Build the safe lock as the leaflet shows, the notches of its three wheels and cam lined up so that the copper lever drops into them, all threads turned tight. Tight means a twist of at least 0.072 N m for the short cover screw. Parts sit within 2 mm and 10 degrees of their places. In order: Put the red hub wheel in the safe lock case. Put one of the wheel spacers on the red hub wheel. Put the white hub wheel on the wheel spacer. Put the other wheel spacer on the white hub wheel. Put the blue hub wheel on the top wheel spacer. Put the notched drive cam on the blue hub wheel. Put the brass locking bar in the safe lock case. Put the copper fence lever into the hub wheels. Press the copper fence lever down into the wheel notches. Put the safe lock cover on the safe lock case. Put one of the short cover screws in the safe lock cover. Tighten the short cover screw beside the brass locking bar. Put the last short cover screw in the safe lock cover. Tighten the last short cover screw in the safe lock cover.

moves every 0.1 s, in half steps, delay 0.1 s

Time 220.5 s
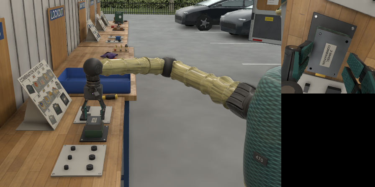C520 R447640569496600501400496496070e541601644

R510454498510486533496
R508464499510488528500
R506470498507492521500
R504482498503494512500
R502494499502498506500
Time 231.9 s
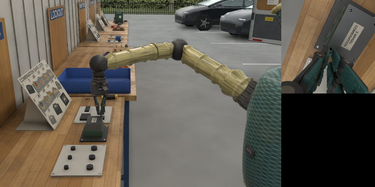C520 R453641583500600500402500481008e554578649

R502502499
R502506499
R502510499
R502498499
hold
hold
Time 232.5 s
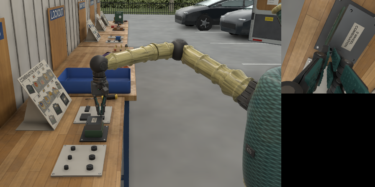C520 R453641583499600500402499481008e554578649

hold
hold
R499500498
hold
R500498497
R500496494
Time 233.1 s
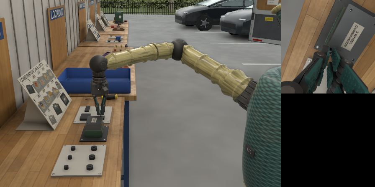C520 R453641583500600500402500481008e554578648

hold
hold
hold
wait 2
R500502497
R502506499
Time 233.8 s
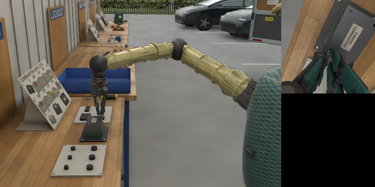C520 R453641583500600500402500481008e554578648

R502510499
R502498499
R500498500
hold
hold
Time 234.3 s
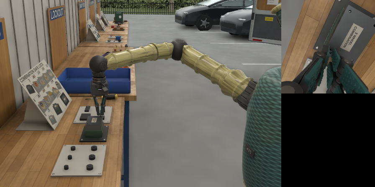C520 R453641583500600500402500481008e554578648

hold
hold
R500498500
R500496500
hold
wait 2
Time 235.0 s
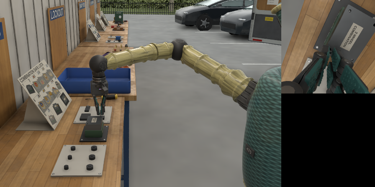C520 R452641583500600500402500481008e554578648

R502502499
R502506499
R500510500
R502498499
hold
R499500498
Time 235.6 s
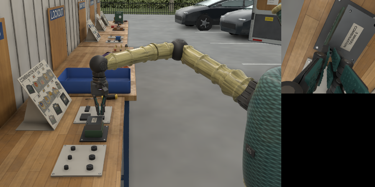C520 R453641583500600500402499481008e554578648

hold
hold
hold
R503498500
R504496499
R504496499
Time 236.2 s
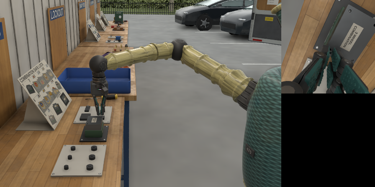C520 R453641583500600500402500481008e554578648

hold
hold
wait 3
R502504499
R500508500
R500510500
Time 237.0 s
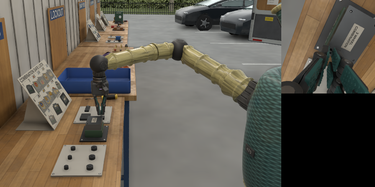C520 R453641583500600500402500481008e554578649

R500498500
hold
hold
hold
R500500497
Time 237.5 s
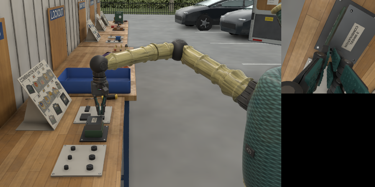C520 R453641583500600500402500481008e554578649

R500500497
R499498498
hold
R499496498
hold
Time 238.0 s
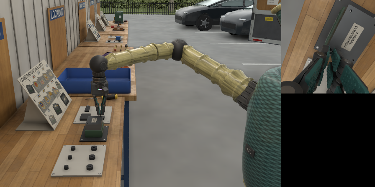C520 R453641583500600500402500481008e554578649

hold
hold
R500502500
R500506500
R502510499
R502498499
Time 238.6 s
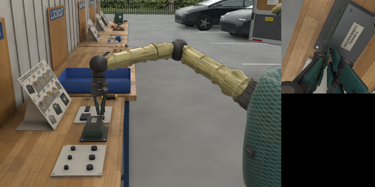C520 R453641583499600500402499481008e554578648

hold
R499500498
hold
hold
hold
R503498497
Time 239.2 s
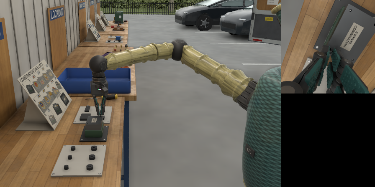C520 R452641583500600500402500481008e554578648

R505496496
hold
hold
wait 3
R502500499
R502506499
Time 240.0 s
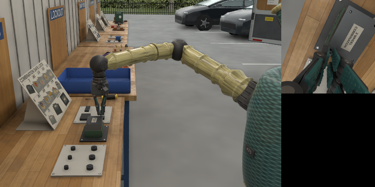C520 R453641583500600500402500481008e554578649

R502510499
R502500499
hold
R500500500
hold
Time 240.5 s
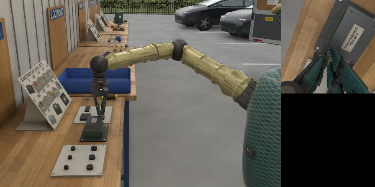C520 R453641583500600500402500481008e554578649

hold
hold
R499498498
R497496500
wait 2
R500498497
hold
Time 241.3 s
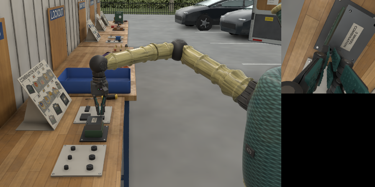C520 R453641583500600500402500481008e554578648

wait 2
R502502499
R502506499
R500510500
R502498499
hold
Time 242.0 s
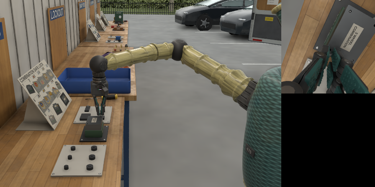C520 R453641583499600500402499481008e554578648

R499500498
hold
hold
hold
R503498500
R504496502
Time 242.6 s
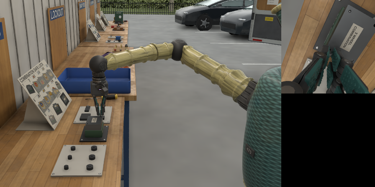C520 R452641583500600500402500481008e554578648

hold
hold
hold
R500502500
R502506499
R502510499
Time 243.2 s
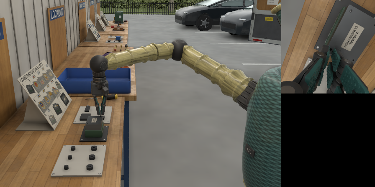C520 R453641583500600500402500481008e554579649

R502498499
R500498500
hold
hold
hold
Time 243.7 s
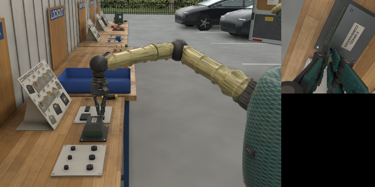C520 R453641583500600500402500481008e554579649

hold
R502494499
R502488499
hold
hold
hold
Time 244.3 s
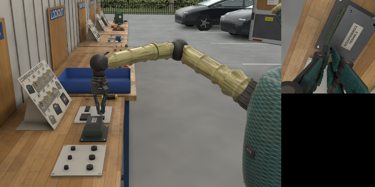C520 R453640583500600500402500481008e554578649

hold
R502498499
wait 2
R500498500
hold
R502498499
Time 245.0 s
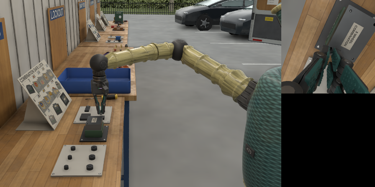C520 R453640583500600500402500481008e554578649

hold
R500502494
R500506487
R500506487
R499502493
hold
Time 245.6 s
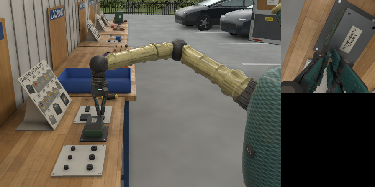C520 R453641582500600500402500481008e553578648

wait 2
R502500499
R502502499
hold
R500502497
R502502499
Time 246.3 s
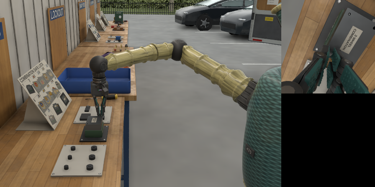C520 R453641582500600500402500481008e553578648

R500502500
hold
R500502500
hold
R500502500
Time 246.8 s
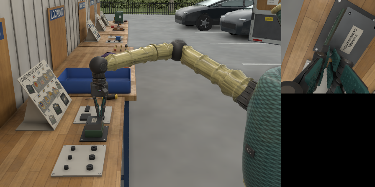C520 R453642582500600500402500481008e553579648

R500502500
R500502500
R500502500
R500502500
R498502501
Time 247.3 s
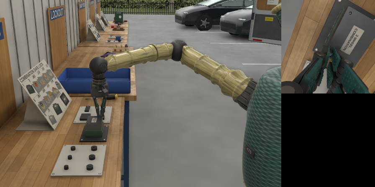C520 R453643582500600500402500481008e553579648

R498502501
hold
R500502500
hold
hold
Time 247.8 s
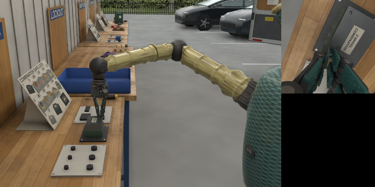C520 R453643582500600500402500481008e553579648

hold
R500500503
hold
R500500503
R500500503
R501500504
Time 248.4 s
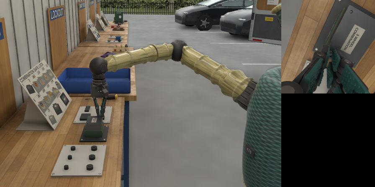C520 R453643582500600500402500481008e553579648

hold
hold
hold
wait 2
R500500500500500500510
R500500500500500500506
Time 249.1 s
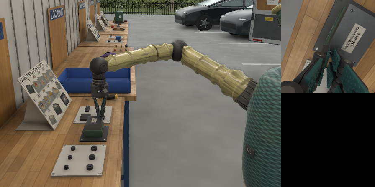C520 R453643583500600500402499481008e554579649

hold
hold
hold
hold
hold
hold
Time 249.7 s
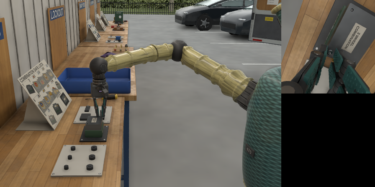C520 R453643583500600500402500481014e554579649

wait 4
R502496499502500499500
hold
R502500499
R502506499
hold
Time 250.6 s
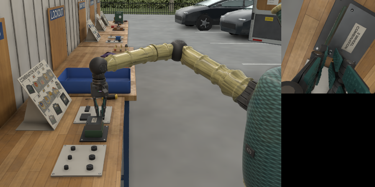C520 R453643583500600500402500481014e553579648

hold
hold
R497500497
R494498492
R498498479
R505498462
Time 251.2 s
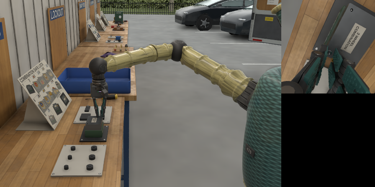C520 R452644583500600500402500481014e553579648

R507500452500500500497
R508500454
R511500470
R514500491
R508498522
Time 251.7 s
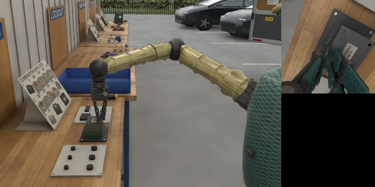C520 R454644573501600501402501481012e550577645

R497498547
R494500558
R493500553
R489498533
R488498510
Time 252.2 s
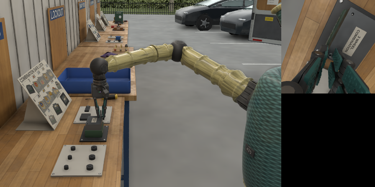C520 R453644583500600500402500481013e554580649

R494498477
R504500452
R508500441501500502500
R509500443
R513500463
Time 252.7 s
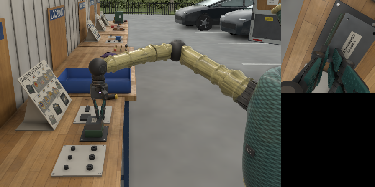C520 R453643578501600501402501481013e551579647

R514500488
R507498523
R497498547
R494500558e523506518
R493500553
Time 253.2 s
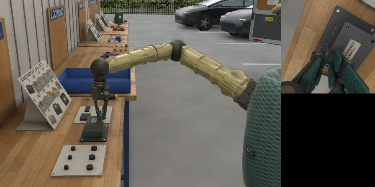C520 R454643577500600500402500480013e552579648

R489500533
R488500507
R495500475
R504498452
R508498441
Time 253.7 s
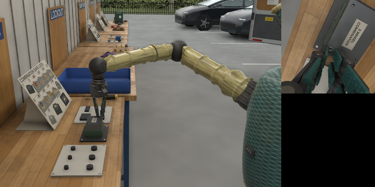C520 R452644583500600500402500481013e553579648

R509500443
R514500464
R515500490
R508498525
R497498549
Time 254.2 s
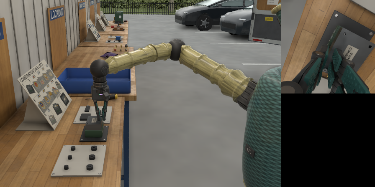C520 R455644573500600501402500481013e551578646

R493500563
R492500559
R488500539
R486500512
R494500477
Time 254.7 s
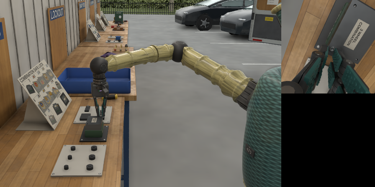C520 R452644585500600499402500481012e555581650

R504498452
R513498460
R517498486
R507498520
R495500544
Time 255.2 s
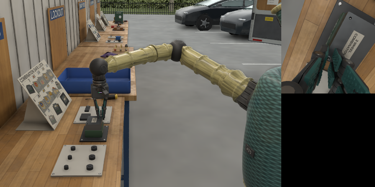C520 R454643580500600501402500481012e553579648

R484502543e505498503
R479502534
R486500512
R498502488
R512504471
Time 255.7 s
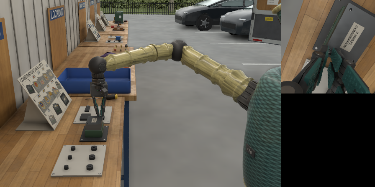C520 R452643584501600498402500481011e553579648

R516504479
R509498508
R499498533
R489498533
R484502519
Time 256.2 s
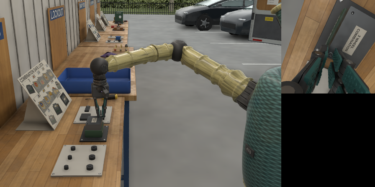C520 R453643583500600500402500481013e554580649

R493504482
R505498454
R513498460
R517498483
R510498518
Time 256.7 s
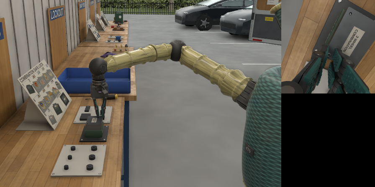C520 R453644581500600500402500481012e552578647

R496500542
R486502543
R479502531
R493500488
R507498452
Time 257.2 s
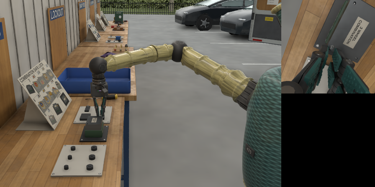C520 R452644586500600499402500481012e554580649

R515498453
R520498459
R512498487
R500498513
R493498516
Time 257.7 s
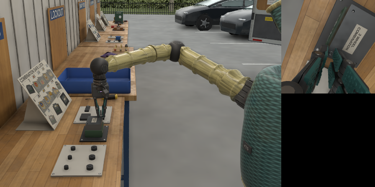C520 R453644583500600500402500481013e552578647

R487500506
R491504486
R500506479
R508506491
R508506506
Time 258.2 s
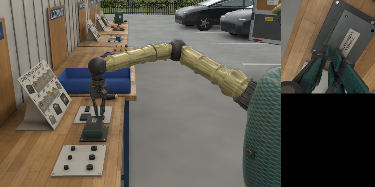C520 R452643579500600501402500481012e551579647

R503502513
R500502521
R500506521
R498510520
R498510520
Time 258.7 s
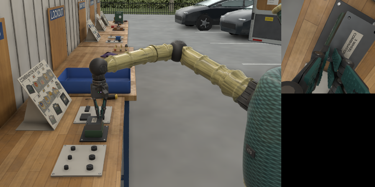C520 R453644580500600499402500480011e553580648

Re503494500
hold
hold
R497510521506502500488
hold
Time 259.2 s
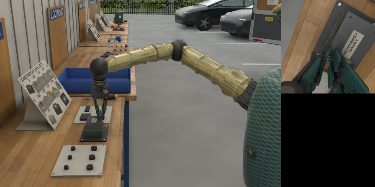C520 R453644580500600498402500480011e553579648

R495510519506500500500
hold
R495516522
R495522522
R495528522
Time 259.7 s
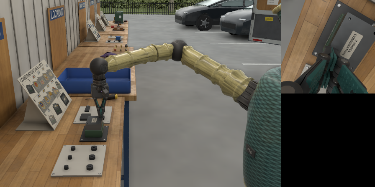C520 R453643580500600497402500480000e553579648

R495534522
R497538524
R497540524
R497542524507504499500
R499548524507518499500
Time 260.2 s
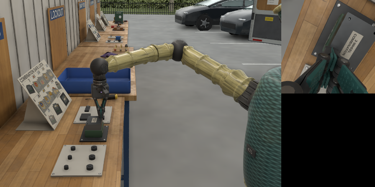C520 R453644580499600497402499480000e553580649

R499552524507532496500
R502550524507538496500
R502546524507538496500
R504544523505540496500
R505544522505540496500
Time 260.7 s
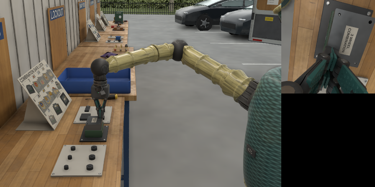C520 R454644580499600498400499508000e553580649

R505546522505540496500
R508544522505540496500
R510544521505540496500
R510544521503540495500
R511544519503540495500
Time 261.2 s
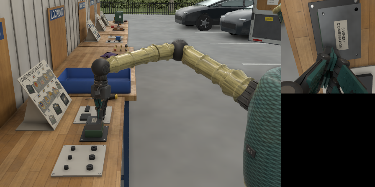C520 R454644579498600499409498541000e554579649

R513544518503538495500
R512544521503526495500
R512544521
hold
hold
